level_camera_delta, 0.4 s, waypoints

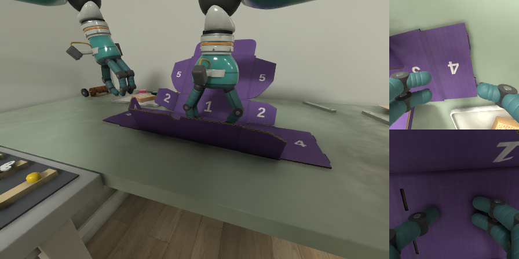R 39 136 310, -1 100 1, -91 -1 40, 42, tips 0 -29 144, 12 31 146, -12 30 146. L -214 92 440, 20 98 -2, -76 17 63, 50, tips 0 34 131, 12 -33 132, -12 -33 133. Base. Head 13 25. Camera 955, 0 42 91, 100 0 0

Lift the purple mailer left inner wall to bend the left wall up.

R501507499500500500507t500495501i500501501m500502500 L496511507495473511499t500500500i500500500m500501499 B500500500
